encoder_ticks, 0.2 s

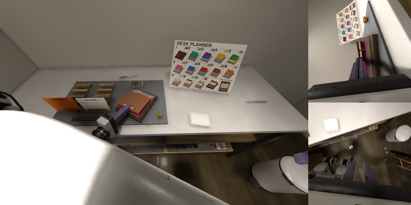R joints 119 74 -104 124 -76 97 -130, 350 -320 1031, 0 0 -100, 0 -100 0, 30. L joints 34 74 -110 124 -74 -77 -140, 391 297 878, 99 -8 -10, -10 1 -99, 2. Torso joints 380. Base. Head 24 52. Camera 139 31 1342, 57 25 -78, 41 -91 0
3397,2892,864,3460,1181,3150,567,30,2434,2885,795,3462,1207,1166,454,2,380,0,0,2048,2322,2635

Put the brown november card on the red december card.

3397,2892,864,3460,1181,3150,567,30,2425,2867,795,3438,1205,1159,462,0,380,0,0,2048,2322,2634
